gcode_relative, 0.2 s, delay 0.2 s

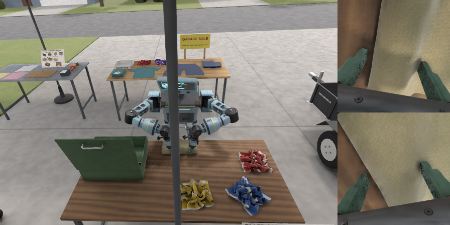R 459 -71 27, 0 24 -97, -100 -1 0, 80. L 458 81 27, 1 -23 -97, -100 1 -1, 80. Base. Camera 1729 17 1265, -83 -6 -56, -5 100 -5

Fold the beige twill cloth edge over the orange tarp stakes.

G4 P0
